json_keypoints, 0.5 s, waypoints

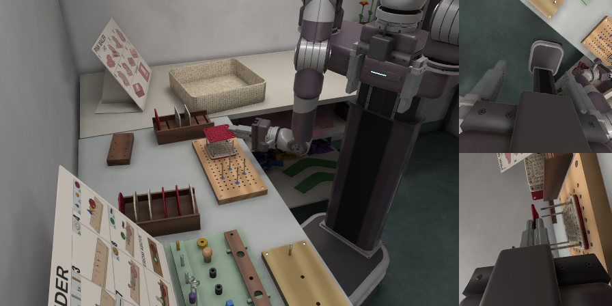R 347 -273 93, 43 -90 -4, -2 4 -100, 4. L 429 198 419, 0 0 -100, 0 -100 0, 94. Base. Camera 1049 457 718, -56 -59 -58, -73 68 1
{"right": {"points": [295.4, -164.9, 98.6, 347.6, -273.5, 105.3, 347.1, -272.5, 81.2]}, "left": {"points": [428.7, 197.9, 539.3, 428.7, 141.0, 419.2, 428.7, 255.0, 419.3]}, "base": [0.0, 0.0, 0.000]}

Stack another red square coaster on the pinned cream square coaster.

{"right": {"points": [294.5, -166.2, 77.1, 347.4, -274.4, 76.6, 346.8, -272.7, 56.6]}, "left": {"points": [428.6, 197.8, 539.2, 428.7, 141.1, 419.1, 428.7, 255.1, 419.4]}, "base": [0.3, -0.1, 0.000]}
